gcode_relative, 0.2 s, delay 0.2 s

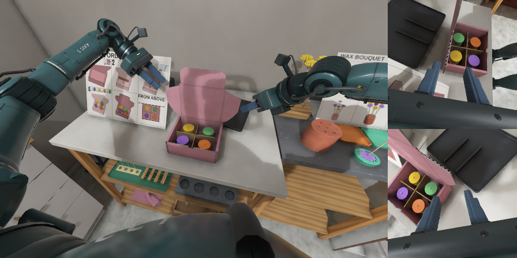R 538 -47 189, 44 50 -75, 71 -71 -6, 40. L 562 280 218, -1 -72 -69, -100 0 1, 40. Base. Head 16 44. Camera 108 22 475, 69 19 -70, 27 -96 0

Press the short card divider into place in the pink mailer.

T1 G91 G1 X9.7 Y4.0 Z4.5 A0.5 B-1.4 C14.3 S40.4
T2 G91 G1 X0.6 Y0.5 Z-1.3
